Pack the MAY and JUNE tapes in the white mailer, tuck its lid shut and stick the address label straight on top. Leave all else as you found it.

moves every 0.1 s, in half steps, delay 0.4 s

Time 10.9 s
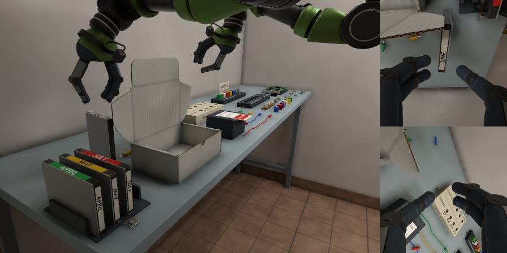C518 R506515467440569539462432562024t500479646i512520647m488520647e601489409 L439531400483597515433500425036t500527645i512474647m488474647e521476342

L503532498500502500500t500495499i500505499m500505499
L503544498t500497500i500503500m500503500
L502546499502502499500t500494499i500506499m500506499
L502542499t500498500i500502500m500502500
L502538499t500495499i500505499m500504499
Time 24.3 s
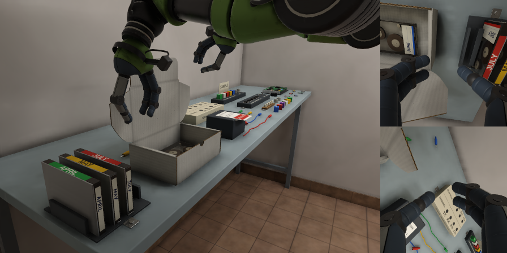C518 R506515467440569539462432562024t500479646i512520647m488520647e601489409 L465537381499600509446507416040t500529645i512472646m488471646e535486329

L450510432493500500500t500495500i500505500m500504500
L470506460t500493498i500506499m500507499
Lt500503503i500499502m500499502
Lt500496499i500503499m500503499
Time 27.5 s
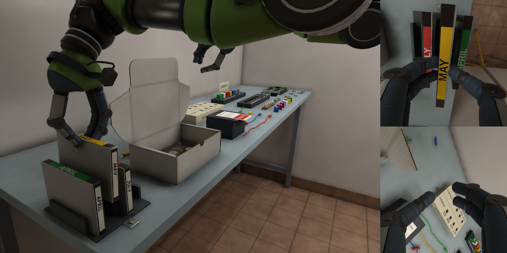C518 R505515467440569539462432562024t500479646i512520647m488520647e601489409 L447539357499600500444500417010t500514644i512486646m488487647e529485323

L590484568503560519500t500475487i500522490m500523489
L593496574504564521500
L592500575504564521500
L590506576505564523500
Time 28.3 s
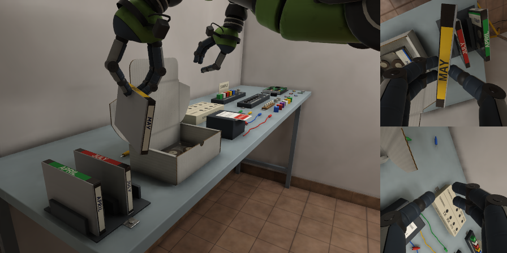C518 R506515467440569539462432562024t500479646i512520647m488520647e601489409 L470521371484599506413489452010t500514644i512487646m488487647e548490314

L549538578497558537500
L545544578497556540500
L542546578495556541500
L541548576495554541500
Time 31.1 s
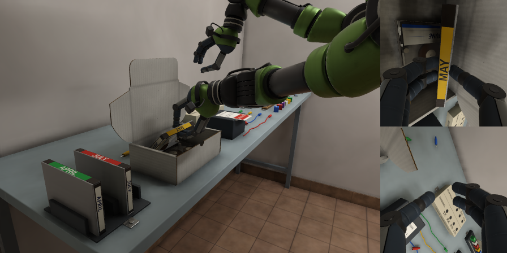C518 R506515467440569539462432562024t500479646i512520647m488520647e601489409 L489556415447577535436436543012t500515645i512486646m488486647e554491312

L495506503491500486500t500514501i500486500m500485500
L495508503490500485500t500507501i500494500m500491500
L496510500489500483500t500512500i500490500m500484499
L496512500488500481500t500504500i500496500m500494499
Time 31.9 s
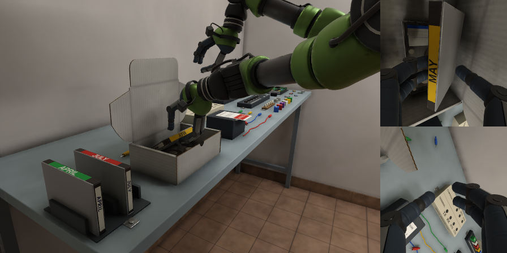C518 R506515467440569539462432562024t500479646i512520647m488520647e601489409 L487559416459587527427451548039t500528645i512473647m488471646e552491316

L498518501489500483500t500507500i500495500m500494500
L498518501490500485500m500494500
L498518501490500485500t500506500i500498501m500493500
L497520499491500486500i500498501m500494500
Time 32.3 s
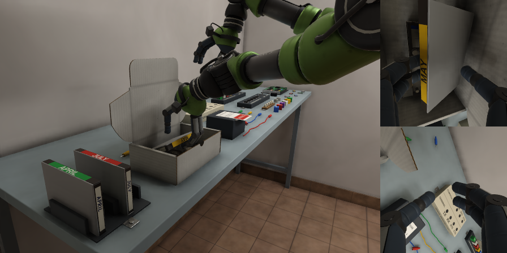C518 R506515467440569539462432562024t500479646i512520647m488520647e601489409 L486562416469593520422463551055t500535645i512463646m488465646e550490320

L496520500493500488500t500505500i500496500
L497520499494500490500i500497500m500499500
L497516502495500492500
L500514500494500494500i500499500
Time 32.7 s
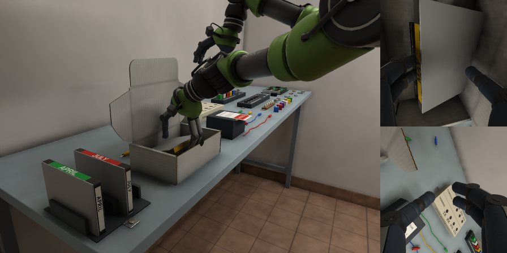C518 R506515467440569539462432562024t500479646i512520647m488520647e601489409 L486566417478596515419473553067t500541645i512458647m488457647e548489324

L505508497m500501500
L509502492499500498500
hold
Li500501500m500502500
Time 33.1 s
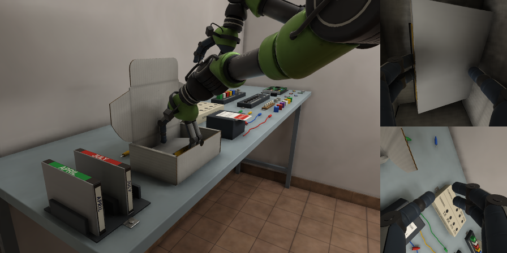C518 R506515467440569539462432562024t500479646i512520647m488520647e601489409 L486569417483598511418480554074t500545645i512454647m488455647e545488328

Lm500501500
hold
hold
L500474500t500498500i500501500m500502500
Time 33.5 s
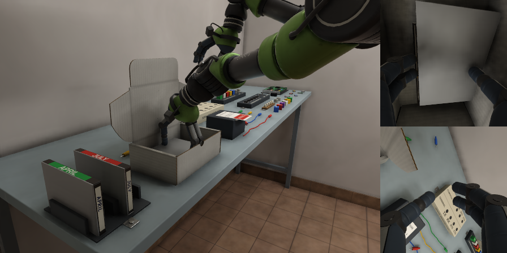C518 R506515467440569539462432562024t500479646i512520647m488520647e601489409 L487570416485598510418481554074t500545645i512454647m488455647e545488328

L500446500t500492500i500506500m500506500
L498416501t500495500i500505500m500505500
L497404499502496499500t500495500i500505500m500505500
L494410494511484491500t500497500i500502500m500502500
L491424486521468480500t500491499i500506499m500506499
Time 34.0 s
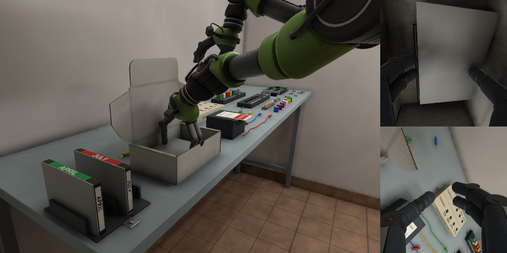C518 R506516467440570539462432562024t500479646i512520647m488520647e601489409 L487568416485598510418482554072t500544645i512455647m488456647e545488328

L492442476531452471500t500498500i500503500m500503500
L492450469539440464500t500495500i500505500m500505500
L495456463544432461500t500502500i500502500m500501500
L499456461547428459500t500500501i500503500m500502500
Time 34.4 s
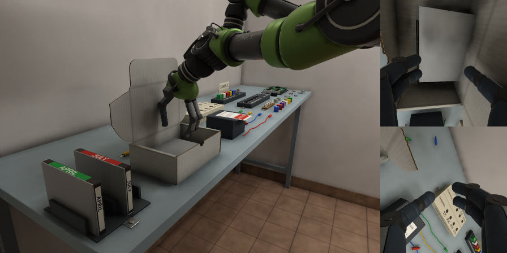C518 R506515467440569539462432562024t500479646i512520647m488520647e601489409 L486553416486598513415482549060t500538645i512460647m488461647e547489325

L501454460547428459500t500501500
L502454458547428459500t500498500i500503500m500502500
L502454458544426458500t500495499i500503500m500503500
L502454461542426457500t500497500i500503500
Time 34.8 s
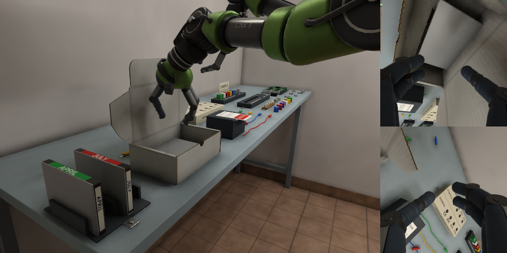C518 R506516467440569539462432562024t500479646i512520647m488520647e601489409 L485545412499595532401494514052t500534645i512465646m488466646e548490319

L498456463542426457500t500494499i500505499m500505499
L495458465540426458500t500499500i500503500m500503500
L493462467539424457500t500495500i500504500m500504500
L488464470536424456500t500499501i500502501m500502501
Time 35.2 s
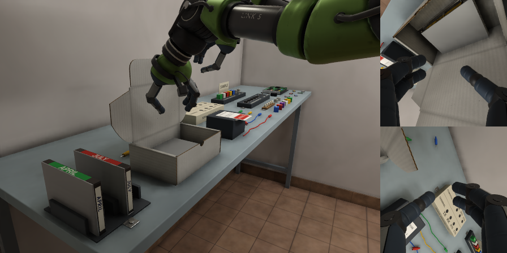C518 R506515467440569539462432562024t500479646i512520647m488520647e601489409 L485537406501582557406520474048t500532645i512468646m488468646e552491310

L481466474535422454500t500495500i500503500m500503500
L476470477533422455500t500500501m500502500
L469476481531422455500t500497499i500503499m500503499
L465480486526422455500t500499500i500502500m500502500
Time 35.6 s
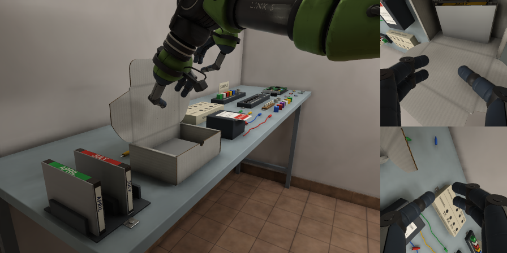C518 R506515467440569539462432562024t500479646i512520647m488520647e601489409 L484530401491567573433550446040t500528645i512472646m488471646e557491305

L459484491523420455500t500496499i500502500m500502500
R501500494 L454486494521420454500t500498501i500502501m500502501
R493500474502500503500 L447488495519418455500t500496500i500503500m500503500
R486504447503500505500 L444490497516418454500t500490497i500508498m500508498
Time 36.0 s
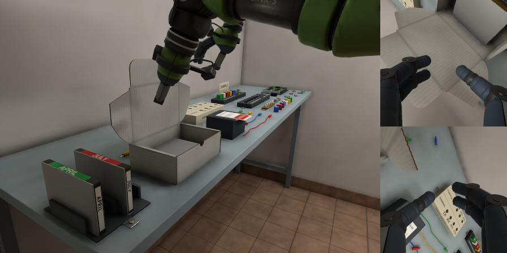C518 R506515467440569539462432562024t500479646i512520647m488520647e601489409 L479525397473557577477574437035t500526645i512474646m488474646e558491303

R473508423504500507500 L442490498512418455500t500498500i500502500m500502500
R464514412 L442488498509418454500t500494498i500505499m500505499
R457520432501498497500 L448486497504426457500t500503502i500500501m500500501
R455530462497496488500 L456486497503436463500t500498500i500502500m500502500
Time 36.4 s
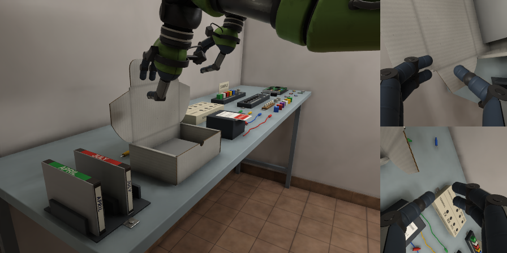C518 R505516465439569540462431562024t500479646i512520647m488520647e601489408 L471523396454558567526581447029t500523645i512477647m488477646e554491308

R456532490495496484500 L463500502500456474500t500504502i500499501m500499501
R460530504492496484500 L469512508499472484500
L479516508t500503501
R489508502 Lt500501500
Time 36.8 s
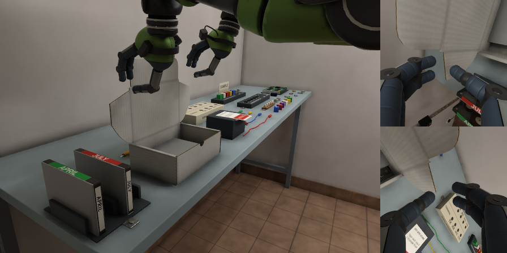C518 R499518452439568541463430561024t500479646i512520647m488520647e603490404 L461522395444569546565571472021t500518644i512481646m488481646e544490317

hold
hold
hold
R502498499
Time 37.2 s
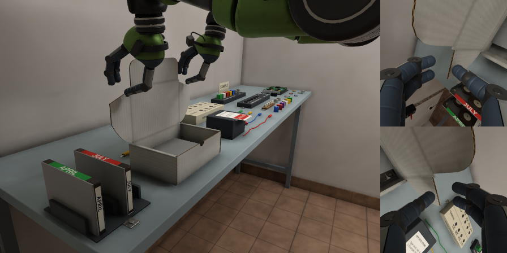C518 R492523453444574537456435562024t500479646i512520647m488520647e594488408 L455523397444575536575564483024t500521646i512480647m488480647e537488322

R498506501t500501500i500499500m500499500 L498508501t500499500i500501500m500501500
R498522504502498499500 L497520502
R498534504t500502499i500497499m500497499 L497534502t500498500
R499540503t500507498i500494498m500494498 L498540501501500502500t500493498i500505499m500505499
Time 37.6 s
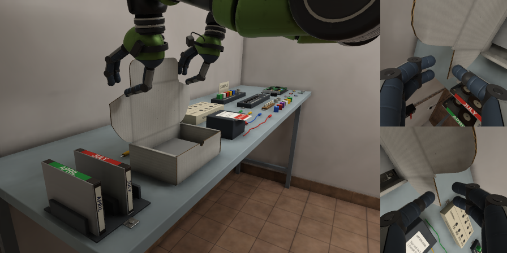C518 R493523452444574537456436562024t500479646i512520647m488520647e593488408 L456523396444575536575564484024t500521646i512480647m488480647e537488323

R500540500t500501500i500499500m500499500 L500540500t500499500i500501500m500501500
R502538499t500504499i500497499m500497499 L502538499t500495499i500504499m500504499
R502530499t500501501i500499501m500499501 L502528499t500499501i500502500m500502500
Rt500503501i500496501m500496501 L502518499t500496500i500504500m500504500
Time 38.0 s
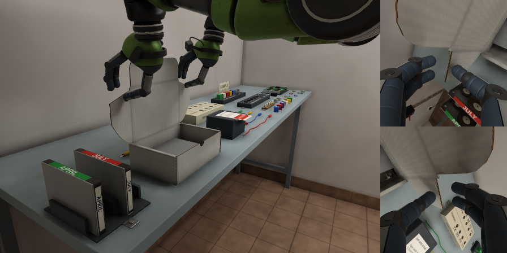C518 R492527453444574537455435562021t500480645i512519647m488519647e593488408 L455527397444575536575564483022t500520645i512481647m488481647e537487323

Rt500503501 Lt500497501i500504501
Rt500504500i500495500m500495500 Lt500496500i500504500m500504500
Rt500505500i500494500m500494500 Lt500501500i500505500m500504500
Rt500501500i500494500m500499500 Li500505500m500499500
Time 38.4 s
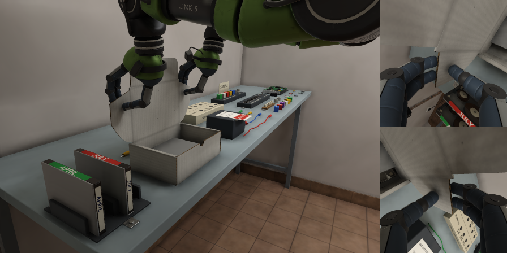C518 R492533453444574537455435562015t500484645i512516646m488516646e594488408 L455533397444574537574565484014t500515645i512484646m488484646e537488322

Ri500494500m500499499 Li500505500m500499500
Rt500502499i500499499m500496498 Li500505500
Rt500508497i500496498m500491497 Lt500499500i500501500m500502500
Rt500513495i500492496m500488496 Lt500493498i500504498m500506498
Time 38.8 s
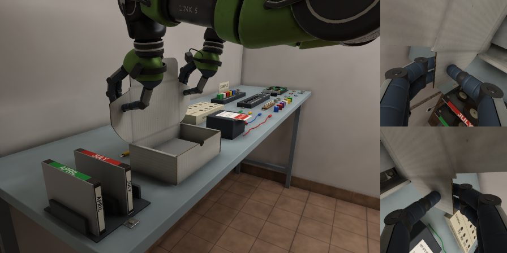C518 R492534453444574537455435562007t500487646i512510647m488513648e594488408 L455534397444574537575565484009t500514645i512489647m488486647e537488322

Rt500516493i500489495m500486495 Lt500488495i500508496m500510496
Ri500490495 Lt500486494i500510495m500511496
R503498498495506503500 L503498498505494497500m500510496
R505498497488518507500i500490495 L505498497514484491500i500510495m500510496
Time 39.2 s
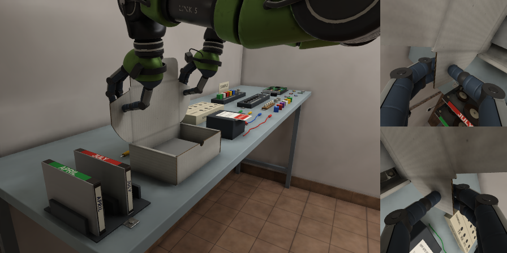C518 R492534453444574537455436562005t500488645i512508646m488512647e594488408 L455534397444574537575565484008t500514645i512493647m488486647e537488322

R508498495479530516500 L508498495522472486500
R511498491472540520500 L513498494530462481500
R514498489466546524500 L516498492536454478500
R513498487462550526500 L519498493539450476500
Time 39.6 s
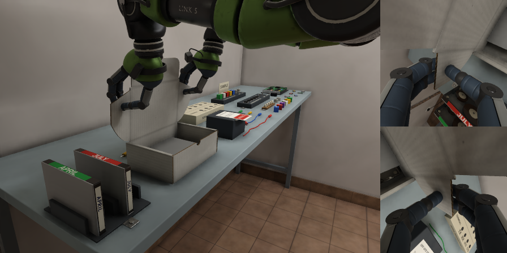C518 R492534453444575536456436563001t500490645i512507646m488510647e594488408 L455534397444574537576564486002t500510644i512494646m488489646e537488322

R512498485460552527500 L520498494539448476500
R511500484462552526500t500512495m500486494 L519500497539450476500
R510500482464548525500 L518500498537452477500
R509500480466546524500 L519500500536454478500t500491497m500511496
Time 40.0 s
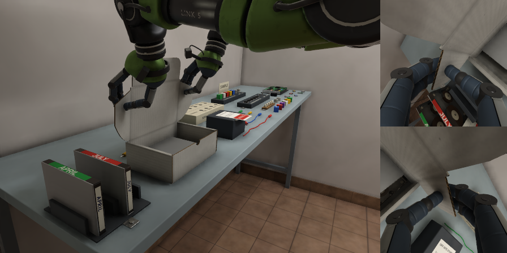C518 R493534452445575537479445580000t500491644i512506646m488511647e597489407 L456534396444574537582555513001t500510643i512495646m488489646e539489319

R507498481468544525500 L520498502535456480500
R504498481470542524500 L521498503533458481500
R504500481471540521500 L521500503533460481500t500493497m500513495
R502500480471538521500 L520500506530462481500
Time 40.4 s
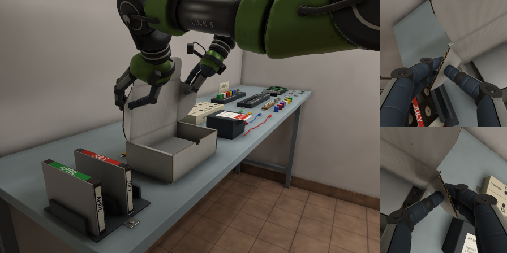C518 R495534450445575537511463592000t500492644i512506646m488511647e603490405 L459534396444575536580537547000t500509643i512495645m488488646e544490315

R500500481472536520500 L519500507529464482500
R498498482474536519500 L515498509527464483500
R500500481476532518500 L517500508526468486500m500510496
R503500482478530518500 L518500505526470488500
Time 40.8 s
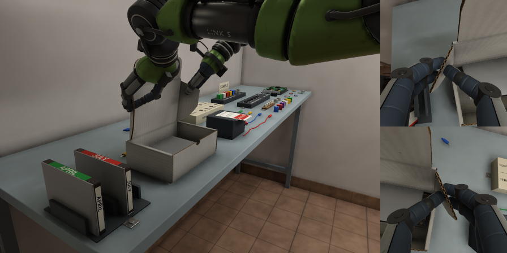C518 R495534447445575537537482591000t500493644i512506646m488511647e609491402 L462534396444574537569517570000t500508643i512495645m488489646e549491311

R507502481483526518500 L520502502525474491500
R512506478486524518500 L525504498522478493500
R517508478492518517500 L527508495519484497500
R523512476498510515500 L529512489515490505500
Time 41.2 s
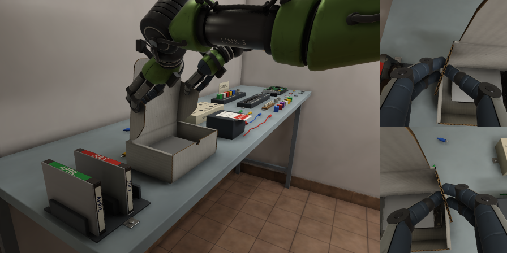C518 R495535444445575537556500583000t500493644i512506646m488509646e613491400 L464535398444574537554499584000t500508643i512495645m488490645e553491308

R528516477504504514500 L531514485511496510500
R533520477509500514500 L535520480509500514500
R534524476513496513500 L537524477506502517500
R537530477515494512500 L538530474505506518500
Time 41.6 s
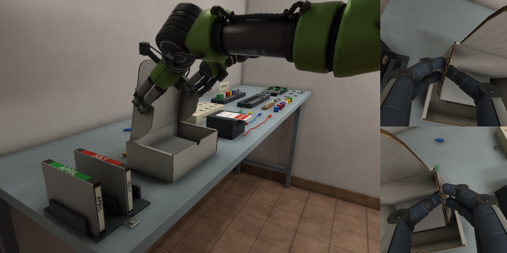C518 R496536441443572538566513574000t500492644i512506646m488509646e618491397 L468536398442572538543486589000t500509644i512495645m488491645e557491304

R539536476517492513500 L538536474504508521500
R537540477519492512500 L534540476502510522500
R533544477521490511500 L534544479500510523500
R531546478521490508500 L530546481499510524500
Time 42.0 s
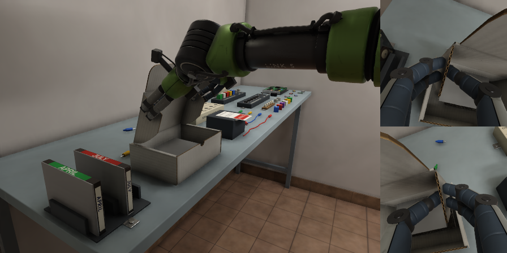C518 R501539437437566542565514575000t500492644i512506646m488509646e625491394 L473539395437566541543485589000t500509644i512495645m488491645e563491299

R528548480521490508500 L528548485499508522500
R524550482519492507500 L525550487499508522500
R519544488516494507500 L520544490500506519500
R514534491512496504500 L515534493500506514500t500492496i500510496m500507497
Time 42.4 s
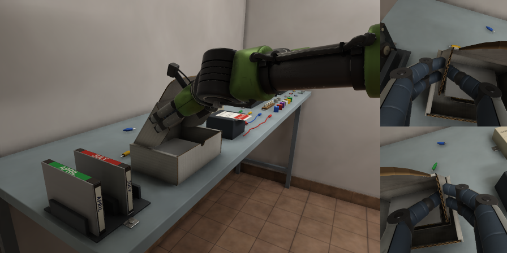C518 R507545434431557546561510579000t500492644i512506645m488508646e632490392 L478545391431557545548489587000t500509644i512495645m488491645e568490294

R508522495508496502500 L510522496
R504512495
hold
R502502496500498500500 L503502501
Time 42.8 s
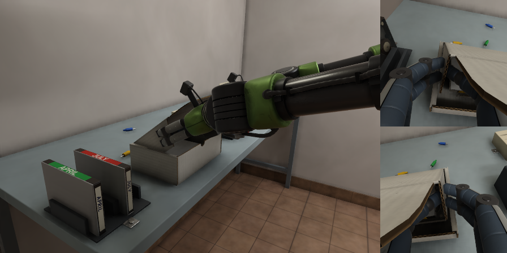C518 R510552432427549549558505582000t500492644i512507645m488508646e634489391 L482552388426548548552495585000t500509644i512494645m488492645e569489293

hold
hold
hold
R496492498497500499500 L502492506499502498500
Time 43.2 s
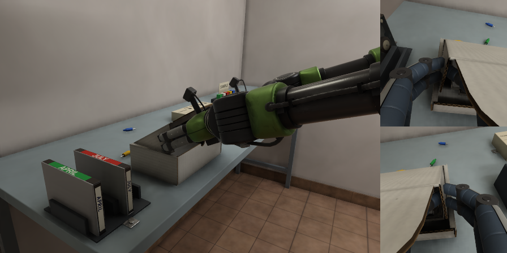C518 R511554432427547549557503582000t500492644i512507645m488508646e634489391 L482554388426546548553496585000t500509643i512494645m488492645e569489293

R493480500493500497500 L498482508497502495500
R488468503489502493500 L493468511496500490500
R485462507487502491500 L490462514496498486500
R483460511486504490500 L485460514497498483500
R481462512487502491500 L484462515495498484500
